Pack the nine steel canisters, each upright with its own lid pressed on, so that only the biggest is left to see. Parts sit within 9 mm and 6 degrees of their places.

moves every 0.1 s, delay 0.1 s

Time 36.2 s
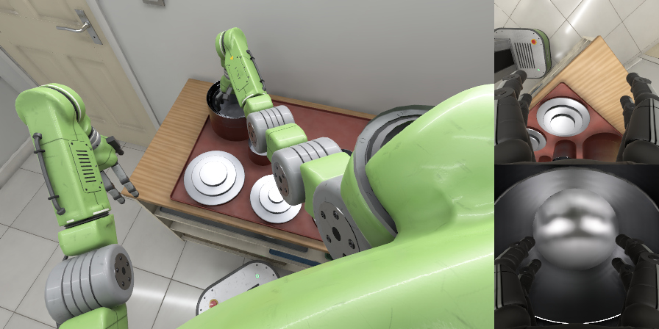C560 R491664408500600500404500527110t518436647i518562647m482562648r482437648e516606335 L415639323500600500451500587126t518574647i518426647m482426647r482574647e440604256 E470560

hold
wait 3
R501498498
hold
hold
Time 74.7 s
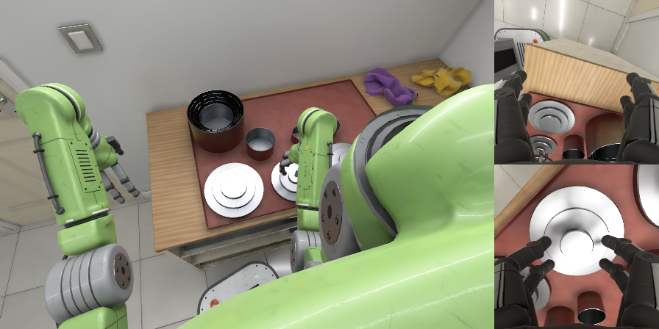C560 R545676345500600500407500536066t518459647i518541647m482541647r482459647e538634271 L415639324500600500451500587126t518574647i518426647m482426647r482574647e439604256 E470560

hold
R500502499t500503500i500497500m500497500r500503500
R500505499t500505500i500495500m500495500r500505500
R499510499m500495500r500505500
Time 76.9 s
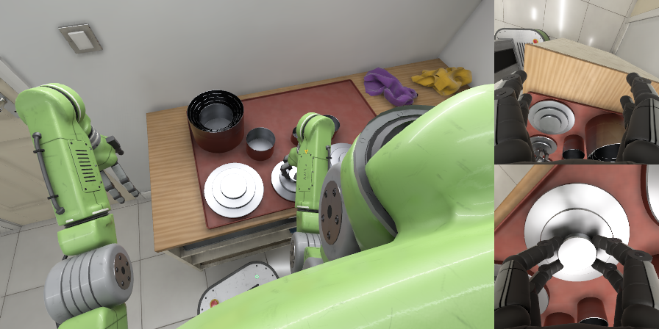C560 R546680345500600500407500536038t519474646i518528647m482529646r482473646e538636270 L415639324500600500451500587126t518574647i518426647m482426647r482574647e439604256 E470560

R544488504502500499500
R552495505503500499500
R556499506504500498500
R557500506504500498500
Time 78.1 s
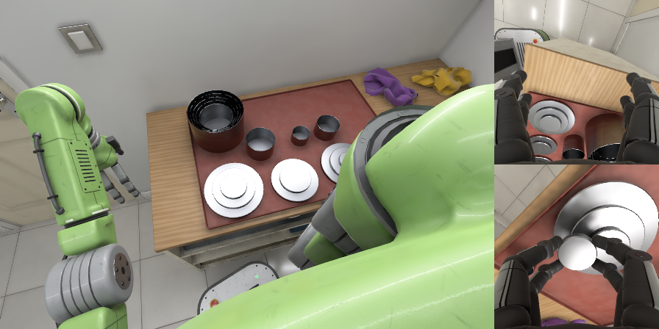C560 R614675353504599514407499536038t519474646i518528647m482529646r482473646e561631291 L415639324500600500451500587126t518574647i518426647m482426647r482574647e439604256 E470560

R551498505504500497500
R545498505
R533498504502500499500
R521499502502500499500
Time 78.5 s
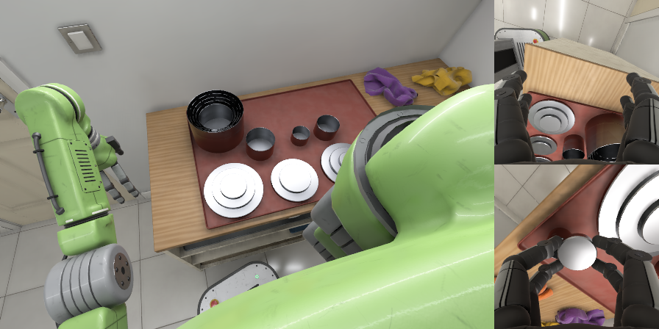C560 R634675356506598518407499536038t519474646i518528647m482529646r482473646e572626297 L415639324500600500451500587126t518574647i518426647m482426647r482574647e439604256 E470560

R509499500
hold
hold
hold
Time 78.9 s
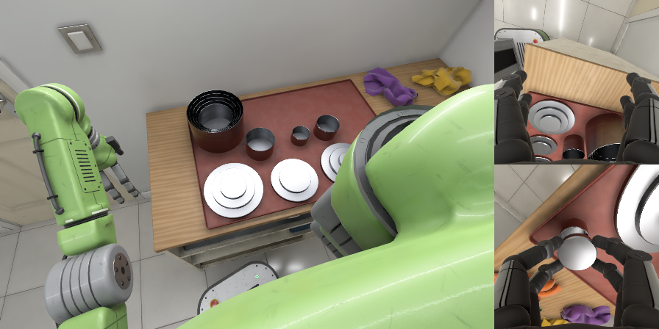C560 R638675356507598519407499536038t519474646i518528647m482529646r482473646e574625297 L415639324500600500451500587126t518574647i518426647m482426647r482574647e439604256 E470560

hold
R500503494
R501506490
R501507491
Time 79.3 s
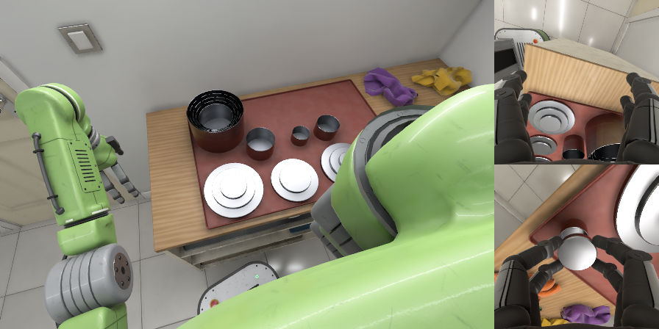C560 R638675356507598519407500536038t519474646i518528647m482529646r482473646e574625297 L415639324500600499451500587126t518574647i518426647m482426647r482574647e439604256 E470560

R500507496
R499506499
R499505500
R500502501
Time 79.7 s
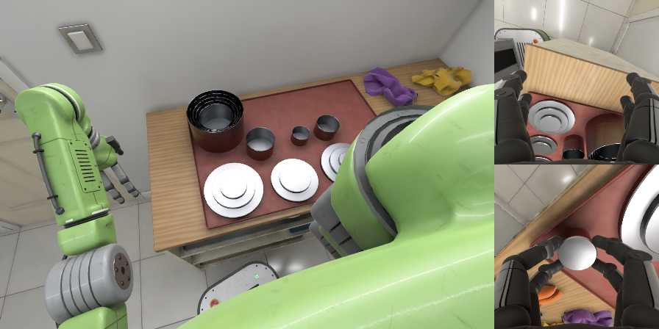C560 R639679354507598519407500536038t519474646i518528647m482529646r482473646e573627296 L415639324500600500451500587126t518574647i518426647m482426647r482574647e439604256 E470560

R501501502
R501501502
R501501501
R501501501497500501500
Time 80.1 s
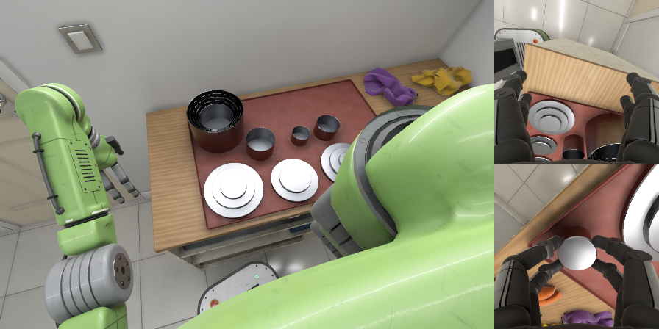C560 R639680355507598519407500536038t519474646i518528647m482529646r482473646e574626296 L415639324500600500451500587126t518574647i518426647m482426647r482574647e439604256 E470560

R501500502493500502500
R501501502490500503500t499512497i501482495m501482495r501516496
R501501502490500504500
R500502502491500504500
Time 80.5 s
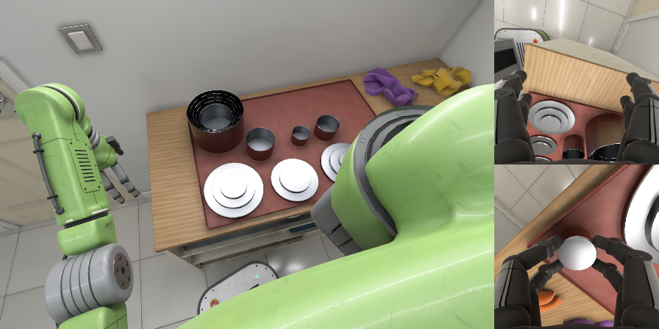C560 R639681356504599510407500536038t519474647i518528647m482529646r482473646e577623301 L415639324500600500451500587126t518574647i518426647m482426647r482574647e439604256 E470560

R500502501493500503500
R500501499
R500500498499500500500
hold
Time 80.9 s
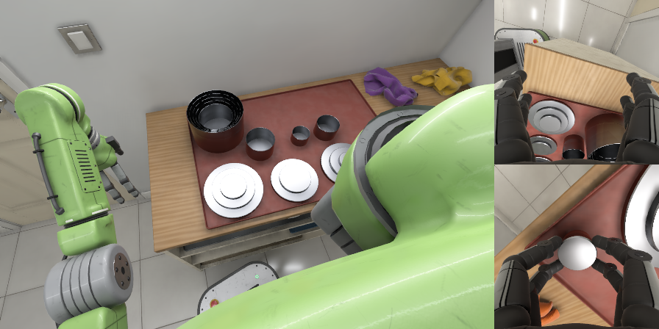C560 R639682356500600500407500536038t519474647i518528647m482529646r482473646e581618306 L415639324500600499451500587126t518574647i518426647m482426647r482574647e439604256 E470560

Ri501482495m501482496r501516496
R499499499i501482495m501482496r501516496
Ri501482495m501482496r501516496
Ri501483495m501482495r501516496
Ri501483495m501482495r501516496
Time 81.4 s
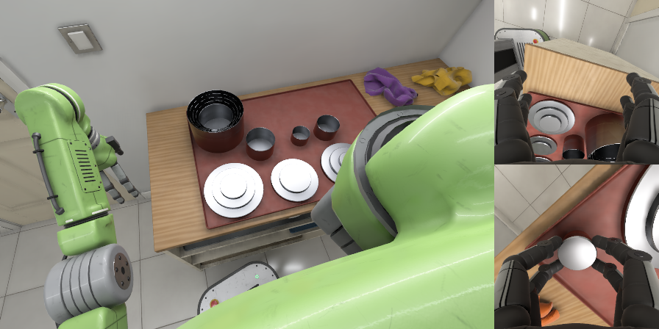C560 R639682356500600500407500536038t519474647i518528646m482529646r482473646e581618306 L415639324500600499451500587126t518574647i518426647m482426647r482574647e439604256 E470560

Rt499519493i501473490m501473490r501525491
Rt499525490i501465485m501464485r501534486
R499501498t499526489i501465484m501464484r501535485
R499504498t499525490i501465485m501464485r501535485
R498507498i501466485m501464485r501535485
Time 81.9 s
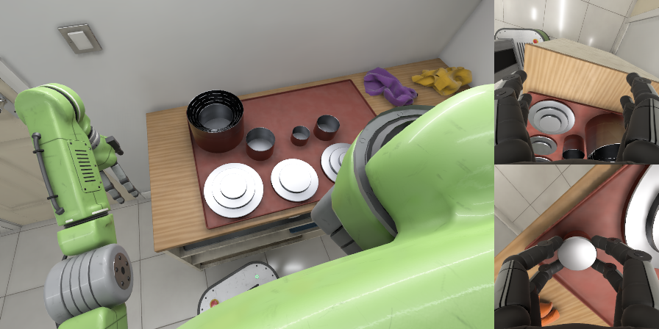C560 R639683356500600500407500536036t519475646i518527646m482528646r482473646e581618306 L415639324500600500451500587126t518574647i518426647m482426647r482574647e439604256 E470560

R498511497
R498514497i501466485m501464485r501534485
R497517496i501466485m501464485r501534485
R497517496t500525490i500466486
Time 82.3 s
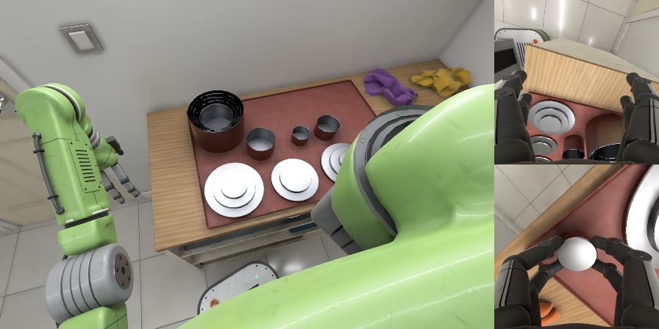C560 R640683357501600501407500536035t519475646i518526645m482528646r482473646e582618307 L415639324500600500451500587126t518574647i518426647m482426647r482574647e440604257 E470560

R497517496
hold
hold
R498509497
R499503498
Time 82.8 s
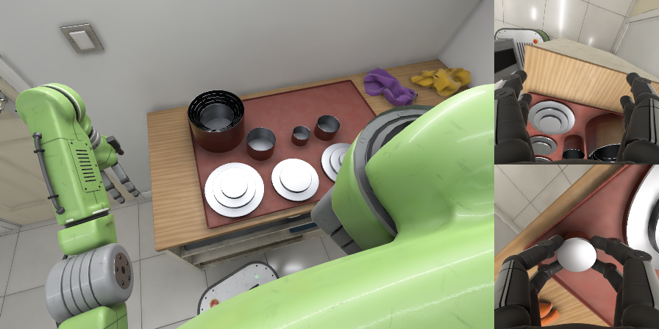C560 R641684357501600501407501536034t520476646i518526645m482527645r482473645e582619307 L415639324500600500451500587126t518574647i518426647m482426647r482574647e440604257 E470560

R500499499
R500494499
R500490498
R498484498
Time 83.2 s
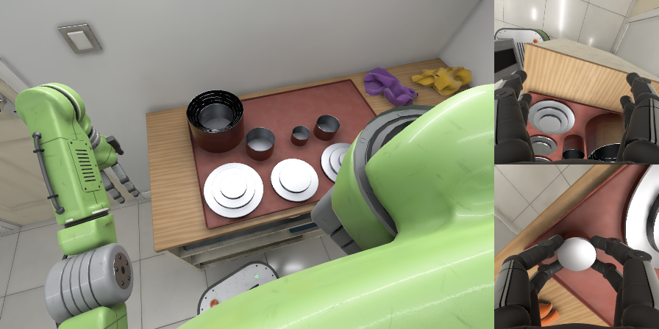C560 R639682356500600500407500536034t520476646i518526645m482527646r482473645e581618305 L415639324500600499451501587126t518574647i518426647m482426647r482574647e439604256 E470560

R491475501
R483470505
R470475511
R458484516
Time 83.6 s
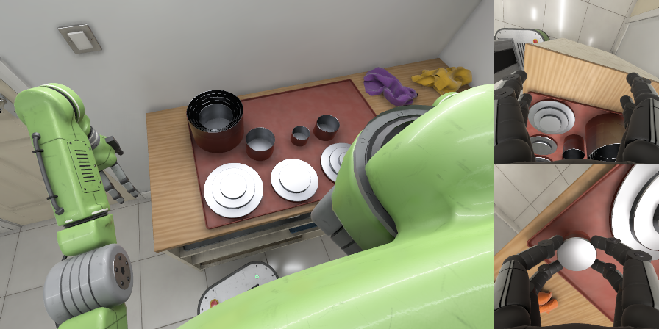C560 R635672358500600500407500536034t520476646i518526645m482527646r482473645e577618306 L415639324500600500451500587126t518574647i518426647m482426647r482574647e439604256 E470560

R451490519
R450492519
R450493519
R451493519
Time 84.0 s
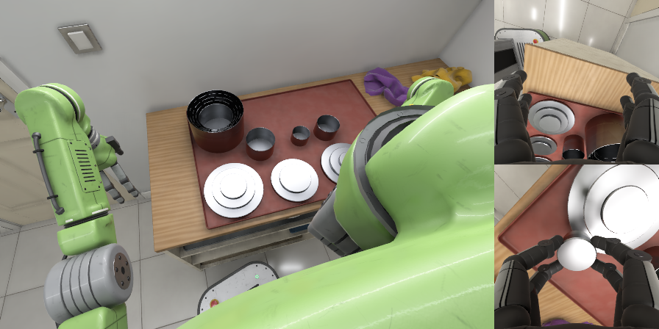C560 R614668366501600500407501536034t520476646i518526645m482527646r482473645e566621307 L415639324500600499451501587126t518574647i518426647m482426647r482574647e439604256 E470560

R451493519
R451493518
R451493518
R451492519
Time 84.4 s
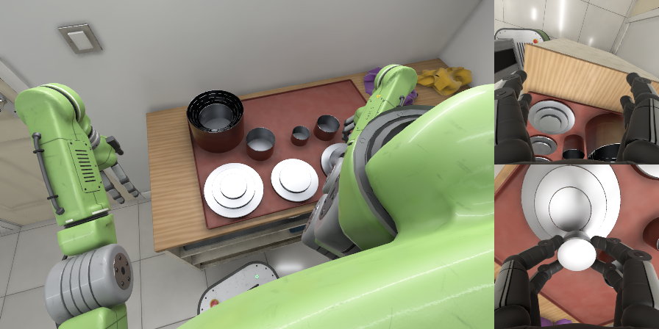C560 R596666374500600500407501536034t520476646i518526645m482527646r482473645e560622308 L415639324500600500451500587126t518574647i518426647m482426647r482574647e439604256 E470560

R451492519
R451493518
R451493518
R452493518501500500500
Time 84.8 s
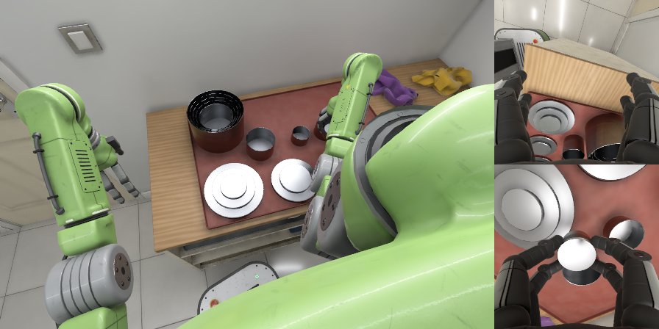C560 R573663384500600500407500536034t520476646i518526645m482527646r482473645e550621313 L415639324500600499451500587126t518574647i518426647m482426647r482574647e439604256 E470560

R458499516
R466505512
R479510507
R491510502
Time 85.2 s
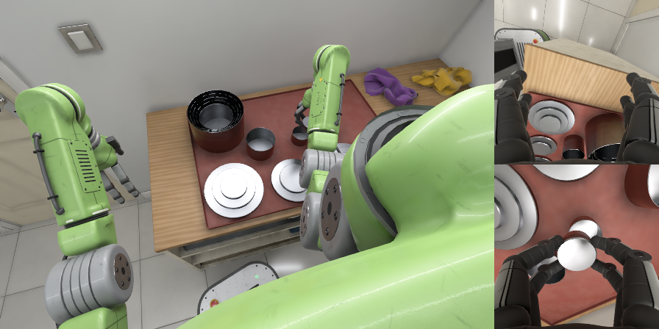C560 R556664390501600500407501536034t520476646i518526645m482527646r482473645e545621316 L415639324500600500451500587126t518574647i518426647m482426647r482574647e440604256 E470560

R498507499
hold
hold
R500498498
